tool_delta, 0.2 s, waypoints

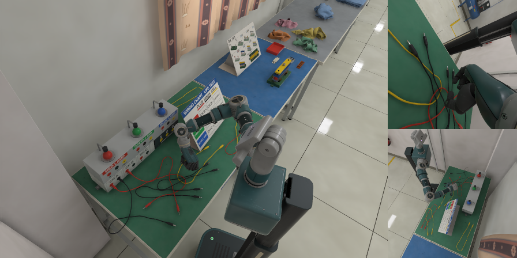R 19 1159 715, -27 92 -29, 81 6 -58, 11, tips 18 28 106, 17 66 108, 6 43 74, -10 40 66, -21 39 60. Base. Camera 1249, 4 76 65, 100 -5 0

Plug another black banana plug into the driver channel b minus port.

R502514505502507517499t500500500i500500500m500500500r500500500l501500499
